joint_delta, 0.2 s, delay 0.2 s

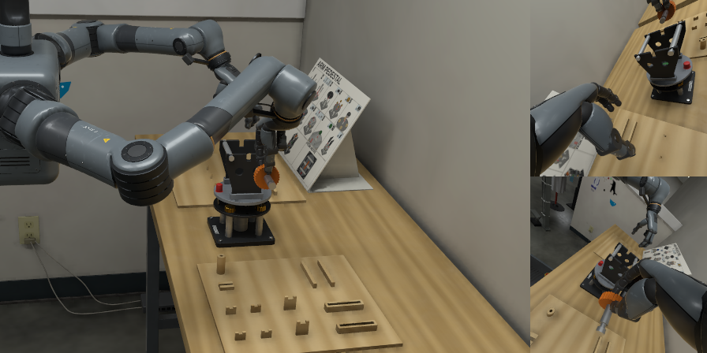R joints 59 67 -36 101 114 -84 -43, 553 -177 1103, 0 -1 -100, 0 100 -1, 10, tips 16 34 123, 25 60 124, 6 60 124, -14 43 56. L joints 44 80 -34 122 84 -62 13, 558 206 1074, -1 0 -100, -78 63 1, 75, tips 17 -1 123, 28 -92 125, 6 -92 124, -13 -40 67. Torso joints 673. Base. Camera 171 -1664 1723, 23 89 -39, 97 -22 6

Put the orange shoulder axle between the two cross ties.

R614423464509484511631490t503524491i499488496m500490495r500500500 L502501502500503498499501t500500500i500500500m500500500r500500500 T497 B500500500
